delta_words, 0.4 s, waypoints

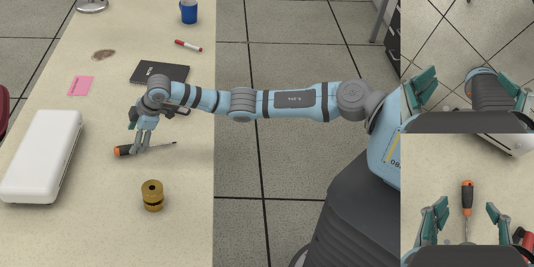R -200 877 917, -39 91 12, -27 -24 93, 80. L 312 890 166, 0 100 0, -68 0 73, 120. Camera 951, 0 68 73, 100 0 0

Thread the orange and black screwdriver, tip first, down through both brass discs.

R left 6 down 12 away 2 close 34 L right 1 tipaway 0
